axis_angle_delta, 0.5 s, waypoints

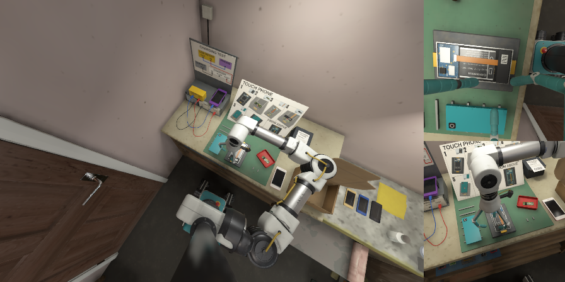R 417 31 867, 0 0 -100, -88 47 0, 63, tips 0 -37 185, 33 19 185, -33 19 185. Camera 133 19 1755, 32 17 -93, 45 -89 0

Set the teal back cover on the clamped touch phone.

position: 7.4 9.4 -1.7; rotation: 0.00 0.00 1.00 21.6; gripper: 9.0; thumb: 0.0 -1.4 1.4; index: 1.2 0.7 1.5; middle: -1.1 0.7 1.4
